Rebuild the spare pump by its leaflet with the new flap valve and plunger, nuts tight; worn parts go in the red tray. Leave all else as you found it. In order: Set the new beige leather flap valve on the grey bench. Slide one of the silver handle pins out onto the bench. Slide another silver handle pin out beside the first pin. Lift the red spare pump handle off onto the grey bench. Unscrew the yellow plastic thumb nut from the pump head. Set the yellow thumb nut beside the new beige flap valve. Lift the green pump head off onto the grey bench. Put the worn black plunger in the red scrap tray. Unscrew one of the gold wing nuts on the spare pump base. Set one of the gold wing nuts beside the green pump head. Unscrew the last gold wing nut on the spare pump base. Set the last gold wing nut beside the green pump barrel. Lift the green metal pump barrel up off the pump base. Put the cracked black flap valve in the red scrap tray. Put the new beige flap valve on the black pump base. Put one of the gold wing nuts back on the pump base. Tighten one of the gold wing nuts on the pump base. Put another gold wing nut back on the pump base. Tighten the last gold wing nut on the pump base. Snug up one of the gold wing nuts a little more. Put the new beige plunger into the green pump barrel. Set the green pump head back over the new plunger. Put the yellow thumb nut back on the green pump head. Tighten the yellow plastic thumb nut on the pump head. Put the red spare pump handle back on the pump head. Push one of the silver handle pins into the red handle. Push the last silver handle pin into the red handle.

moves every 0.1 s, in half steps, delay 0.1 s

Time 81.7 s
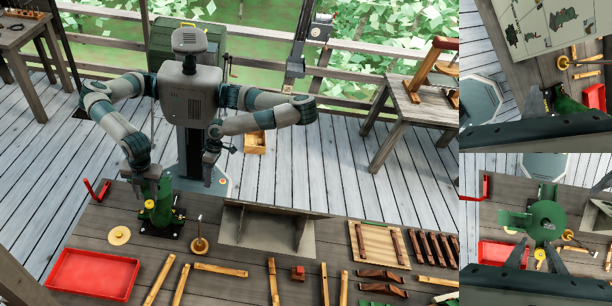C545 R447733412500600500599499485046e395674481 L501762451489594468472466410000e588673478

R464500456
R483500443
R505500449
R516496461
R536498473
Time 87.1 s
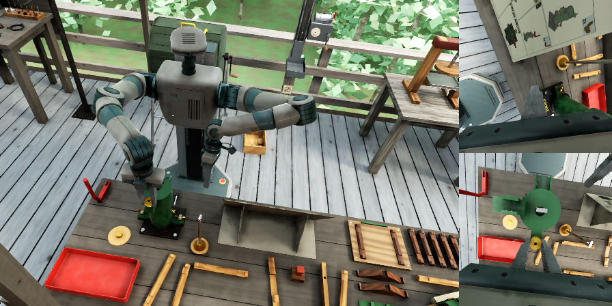C545 R451730405500600500599500484029e408676478 L501763450490594468472466410000e588673478

R500430534
R500424564
R495424594
R487430610e421434548
R473454622e405442555
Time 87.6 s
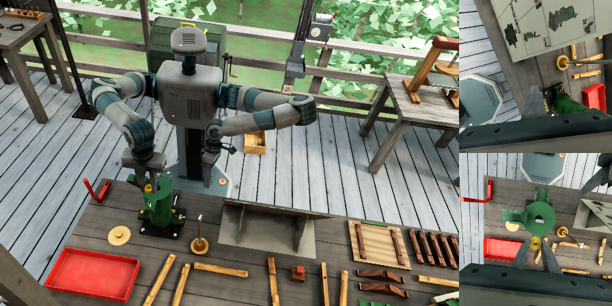C545 R451717413500600499599500484029e404668483 L501763450490594468472466410000e588673478

R462480626
R448514621
R437540609
R432566594
R428584580e395528533
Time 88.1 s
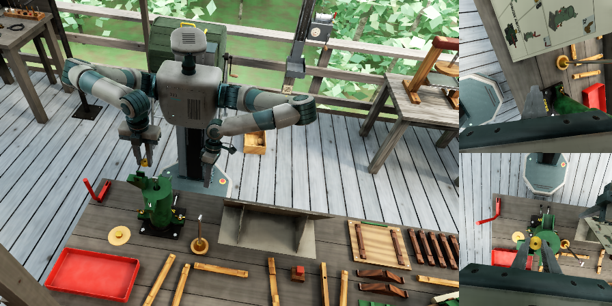C545 R443714438500600499599500484029e379659495 L501762450489594468472466410000e588673478

R428598565e404538528
R429604552e414546523
R431610540e423556515
R433614529e430560511
R436618516500502500500e439564506
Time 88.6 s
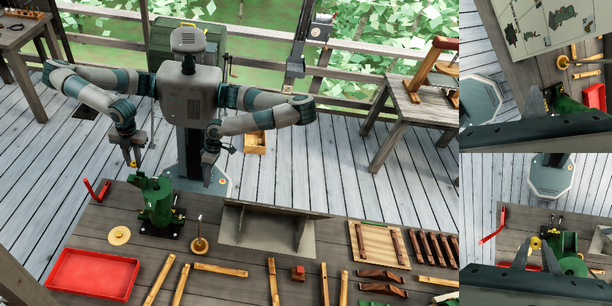C545 R427735452500600500599500484029e358666502 L501763450490594468472466410000e588674478

R441620504500502500500e450566499
R444620491e460568494
R448618481
R454618465
R460616452
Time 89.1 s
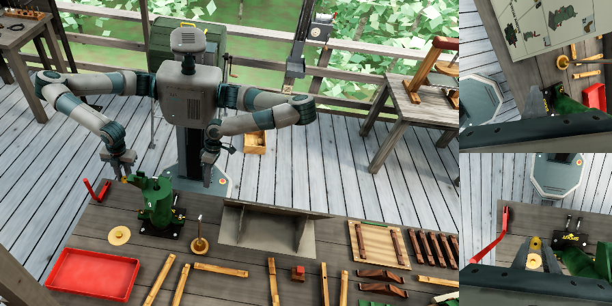C545 R414762452500600500599500483029e347680502 L500762450490594468472466410000e588673478

R467610434e507570464
R475602425e521564457
R483588425e531556455
R490578436
R496566456
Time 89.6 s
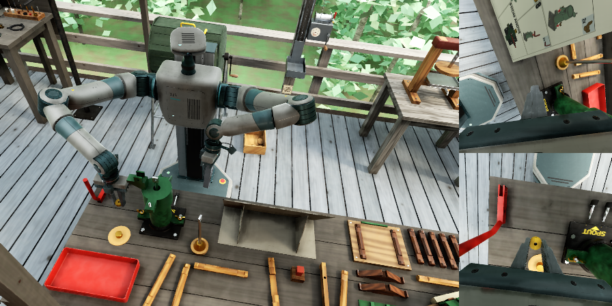C545 R407786438500600501599500483029e348695494 L500762450490594468472466410000e588673478

R500558476
R501548490
R500536497
R500520500
R500508503
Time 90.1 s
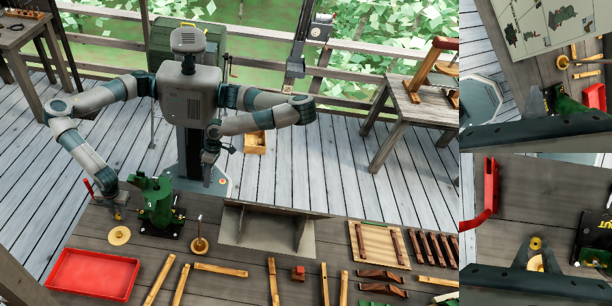C545 R407799432500600500599500483029e351703490 L500762450490594468472466410000e588673478

hold
hold
R500498503500500500517
hold
hold
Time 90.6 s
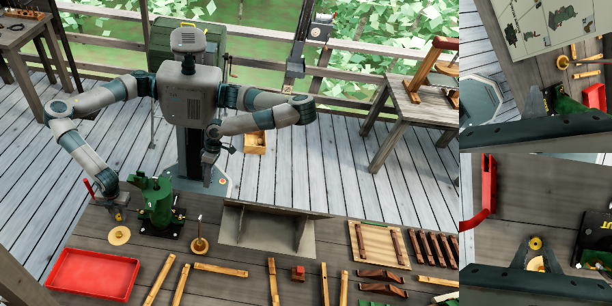C545 R407800432500600500599500483045e351704490 L500763450490594468472466410000e588673478

hold
R499486502
R499466502
R500442500500502500500
R498424499500506500500
R494408495500512500500e502454510
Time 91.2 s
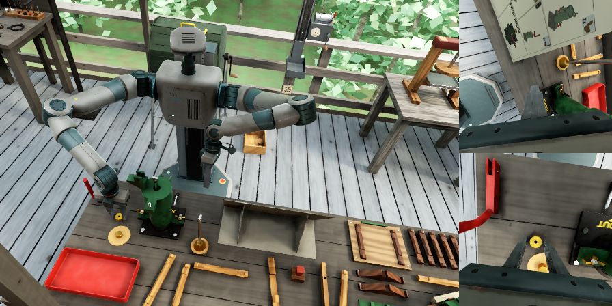C545 R407795432500600500599500483046e351702491 L500763450490594468472466410000e588673478

R489394491500520500500e505444512
R488382487500526500516e508440512
R489374485500530500500e514438512
R492368485500534500500
R498368487500538500500
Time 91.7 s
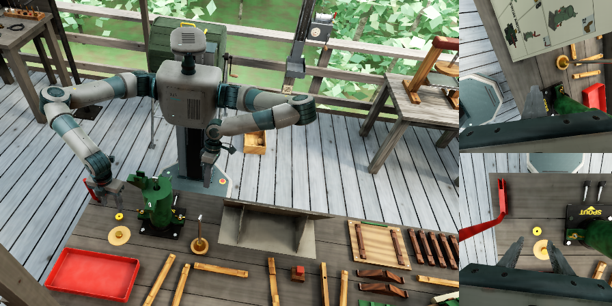C545 R405772429500600500595500469062e351690494 L500762450490594468472466410000e588673478

R504368490500542500500
R511370491500546500500e539434504
R521370491500550500500
R532372493500554500500
R547376498502560501500
